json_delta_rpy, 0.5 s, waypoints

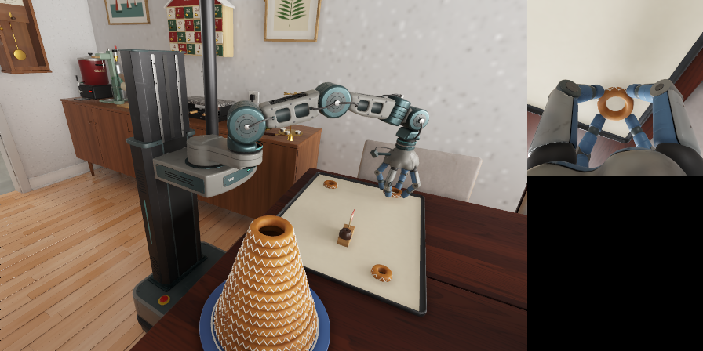R 649 332 46, 0 0 -100, 28 96 0, 58, tips 0 -38 157, 39 0 157, 0 40 157, -39 0 157. Base. Camera 684 -660 478, -46 78 -41, 85 52 4

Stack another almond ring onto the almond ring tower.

{"arm": {"position": {"x": -32.6, "y": -161.5, "z": 79.6}, "rotation": {"roll": 0.0, "pitch": 0.1, "yaw": 0.0}, "grip": 0.27, "thumb": {"thumb_x": 0.0, "thumb_y": 2.2, "thumb_z": -0.8}, "index": {"index_x": -5.4, "index_y": 0.0, "index_z": -1.1}, "middle": {"middle_x": 0.0, "middle_y": -5.1, "middle_z": -1.4}, "ring": {"ring_x": 4.5, "ring_y": 0.0, "ring_z": -1.1}}, "base": {"forward": 0.1, "left": 0.0, "turn_left": 0.0}}
